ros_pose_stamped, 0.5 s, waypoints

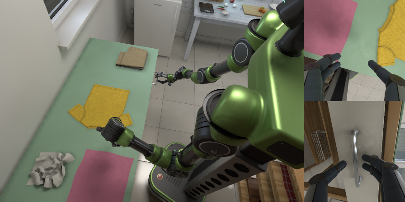R 582 -428 49, 89 40 -24, 22 10 97, 36, tips 0 -27 145, 12 26 147, -12 26 147. L 451 260 285, 1 0 -100, 63 -78 0, 65, tips 0 42 145, 12 -41 146, -12 -41 146. Base. Camera 153 534 1190, 24 -52 -82, -84 -54 9
right_pose: {position: {x: 0.5823, y: -0.4283, z: 0.0490}, orientation: {x: 0.427, y: 0.661, z: 0.518, w: 0.336}}
right_gripper: {position: 0.0364}
right_thumb: {thumb_x: 0.0000, thumb_y: -0.0275, thumb_z: 0.1453}
right_index: {index_x: 0.0115, index_y: 0.0260, index_z: 0.1468}
right_middle: {middle_x: -0.0115, middle_y: 0.0260, middle_z: 0.1468}
left_pose: {position: {x: 0.4510, y: 0.2597, z: 0.2853}, orientation: {x: 0.943, y: 0.334, z: 0.002, w: 0.001}}
left_gripper: {position: 0.0653}
left_thumb: {thumb_x: 0.0000, thumb_y: 0.0417, thumb_z: 0.1452}
left_index: {index_x: 0.0115, index_y: -0.0407, index_z: 0.1464}
left_middle: {middle_x: -0.0115, middle_y: -0.0407, middle_z: 0.1464}
base: {forward: 0.0000, left: 0.0000, turn_left: 0.000}

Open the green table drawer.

right_pose: {position: {x: 0.5825, y: -0.4281, z: 0.0489}, orientation: {x: 0.427, y: 0.661, z: 0.518, w: 0.335}}
right_gripper: {position: 0.0232}
right_thumb: {thumb_x: 0.0000, thumb_y: -0.0199, thumb_z: 0.1453}
right_index: {index_x: 0.0115, index_y: 0.0182, index_z: 0.1468}
right_middle: {middle_x: -0.0115, middle_y: 0.0182, middle_z: 0.1468}
left_pose: {position: {x: 0.4510, y: 0.2597, z: 0.2852}, orientation: {x: 0.943, y: 0.334, z: 0.002, w: 0.001}}
left_gripper: {position: 0.0661}
left_thumb: {thumb_x: 0.0000, thumb_y: 0.0419, thumb_z: 0.1452}
left_index: {index_x: 0.0115, index_y: -0.0414, index_z: 0.1463}
left_middle: {middle_x: -0.0115, middle_y: -0.0414, middle_z: 0.1463}
